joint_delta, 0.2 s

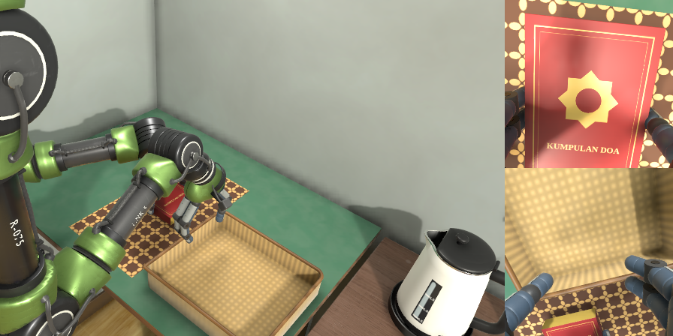R joints -8 -8 122 -12 -76 -163, 462 -189 118, 0 0 -100, -99 17 0, 72, tips 0 -45 146, 12 44 147, -12 44 147. L joints -32 12 85 -29 -68 -145, 537 10 37, -1 15 -99, 100 2 0, 104, tips 0 59 146, 12 -62 147, -12 -62 146. Torso joints 693. Base. Camera -72 -659 806, 67 45 -59, 62 -78 10

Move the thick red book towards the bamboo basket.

R500500500501500500501t500499500i500500500m500500500 L500501467498533515485t500476501i500522502m500522502 B500500500
